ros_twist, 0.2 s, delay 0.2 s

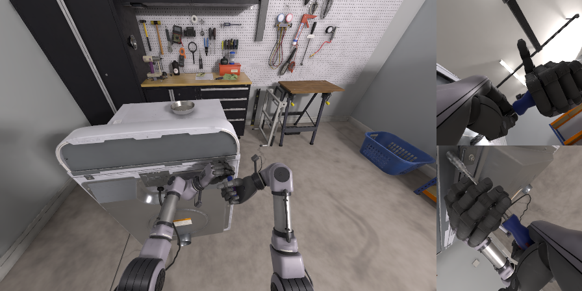R 545 1 918, -26 94 19, 9 22 -97, 16, tips 7 8 124, 21 40 66, 5 38 68, -11 35 63, -27 38 56. L 638 -58 900, 18 -98 -3, -1 3 -100, 0, tips 14 -46 122, 21 -50 125, 5 -46 124, -11 -48 122, -30 -57 109. Base. Head 0 40. Camera 243 -2 1385, 76 0 -64, 0 -100 0

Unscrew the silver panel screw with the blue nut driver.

right_twist: {linear: {x: 0.028, y: -0.059, z: 0.111}, angular: {x: 1.96, y: 0.44, z: -0.31}}
right_gripper: {position: 0.021}
right_thumb: {thumb_x: 0.000, thumb_y: 0.000, thumb_z: 0.000}
right_index: {index_x: 0.000, index_y: 0.000, index_z: 0.000}
right_middle: {middle_x: 0.000, middle_y: 0.000, middle_z: 0.000}
right_ring: {ring_x: 0.000, ring_y: 0.000, ring_z: 0.000}
right_little: {little_x: 0.000, little_y: 0.000, little_z: 0.000}
left_twist: {linear: {x: 0.000, y: 0.000, z: 0.000}, angular: {x: 0.00, y: 0.00, z: 0.00}}
left_gripper: {position: 0.000}
left_thumb: {thumb_x: 0.000, thumb_y: 0.000, thumb_z: 0.000}
left_index: {index_x: 0.000, index_y: 0.000, index_z: 0.000}
left_middle: {middle_x: 0.000, middle_y: 0.000, middle_z: 0.000}
left_ring: {ring_x: 0.000, ring_y: 0.000, ring_z: 0.000}
left_little: {little_x: 0.000, little_y: 0.000, little_z: 0.000}
cmd_vel: {linear: {x: 0.000, y: 0.000}, angular: {z: 0.00}}
head: {pan: 0.00, tilt: 0.00}
